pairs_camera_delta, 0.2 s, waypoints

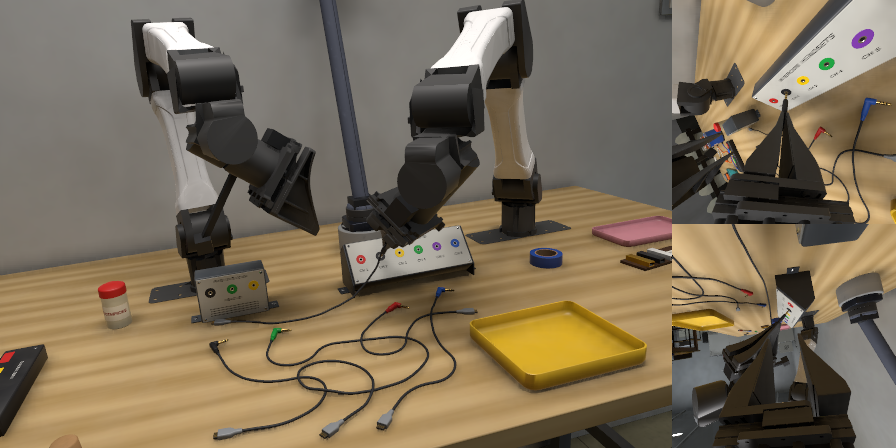R -42 2 720, 78 41 46, -40 -23 89, 35. L 81 27 755, -49 66 58, 66 71 -25, 3. Camera 329, -9 -96 -28

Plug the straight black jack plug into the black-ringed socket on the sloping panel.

R: position x=+0 y=+0 z=+0 rotation rx=+0.1 ry=+0.7 rz=+0.3 | L: position x=-1 y=+1 z=+2 rotation rx=-0.7 ry=-0.3 rz=+0.5 grip=-3
